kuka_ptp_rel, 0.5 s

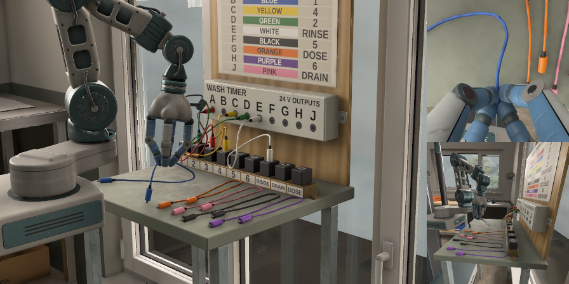R joints -16 41 -16 144 9 62 102, 358 -50 97, -18 0 -98, -68 -72 12, 0, tips 0 -8 159, 12 0 158, 0 8 159, -10 0 159. Torso joints 576. Base. Camera -643 -1367 523, 64 73 -23, 75 -66 -2

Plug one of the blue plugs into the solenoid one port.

PTP_REL {A1 -5.64, A2 5.17, A3 15.33, A4 -5.84, A5 -1.96, A6 -9.37, A7 2.77}
